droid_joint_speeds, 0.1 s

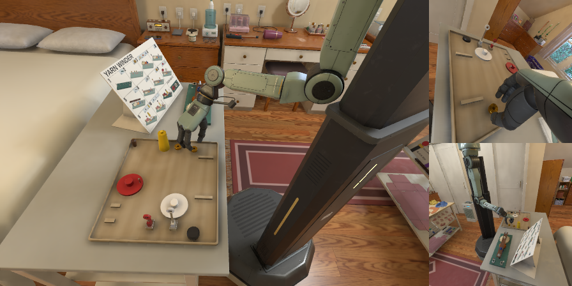R joints -41 -9 95 35 -72 -73, 259 313 56, 0 0 -100, -29 96 0, 37, tips 20 28 149, 31 84 150, 8 84 150, -14 48 80. Torso joints 793. Base. Camera -282 526 630, 62 -35 -70, -45 -89 5

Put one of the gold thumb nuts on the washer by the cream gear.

[-0.01, 0.05, -0.29, 0.05, 0.21, -0.14, 0.68, 0.000, 0.000, 0.000, 0.000, 0.000, 0.000, 0.000, 0.000, 0.000, 0.000, 0.000, 0.000, 0.000, 0.000, 0.000, 0.00]
